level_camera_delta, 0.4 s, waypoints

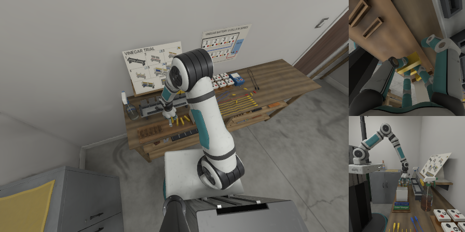R -25 816 482, 11 99 4, 94 -12 33, 17, tips 0 -8 147, 58 -19 147, 12 17 150, -11 17 150, -58 -19 147. Base. Head -5 58. Camera 892, 0 85 53, 100 0 0

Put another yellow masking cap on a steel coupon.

R495440564499439503485t500508496i500500500m500495499r500495498l500500501 B500500500
